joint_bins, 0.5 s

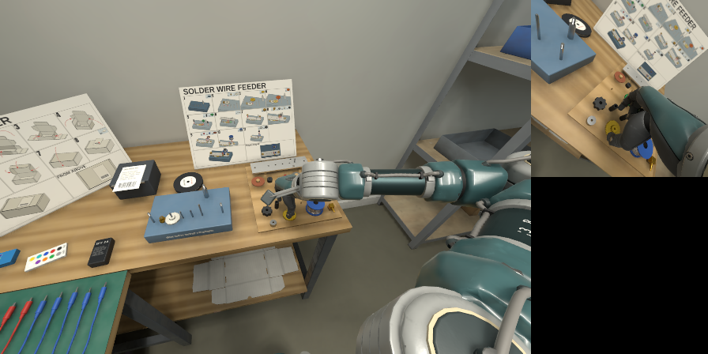R joints 91 89 -105 137 44 -64 70, 416 -287 66, 0 0 -100, 98 -17 0, 32, tips 15 14 124, 15 79 125, 6 44 74, -10 40 66, -21 40 59. Torso joints 605. Base. Head -31 44. Camera 121 -48 550, 62 -37 -70, -52 -86 0

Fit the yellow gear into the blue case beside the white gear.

124 139 126 127 125 135 123 86 128 128 128 128 128 128 128 128 128 128 128 128 128 128 128 128 128 128 128 128 128
